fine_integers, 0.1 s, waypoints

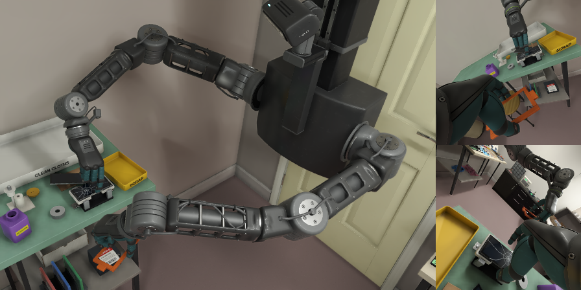R 584 -334 65, 17 -1 -99, 7 100 0, 41, tips 15 8 124, 16 85 126, 6 44 74, -10 40 66. L 669 -86 77, 0 0 -100, -31 95 0, 54, tips 15 -11 124, 23 -80 125, 6 -80 125, -10 -43 56. Base. Camera 1001 468 907, -61 -50 -62, -69 72 9
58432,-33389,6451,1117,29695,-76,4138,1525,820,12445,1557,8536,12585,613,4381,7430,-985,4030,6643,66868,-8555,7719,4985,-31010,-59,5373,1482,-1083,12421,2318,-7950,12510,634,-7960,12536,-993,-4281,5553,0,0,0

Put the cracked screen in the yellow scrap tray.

58629,-33020,4770,901,29661,-39,4120,1530,822,12389,1560,8554,12585,613,4377,7366,-985,4030,6653,66897,-8560,7640,5115,-30983,-66,3903,1675,-3858,11929,2297,-6742,12326,561,-6566,12230,-990,-4261,5561,0,-4,2
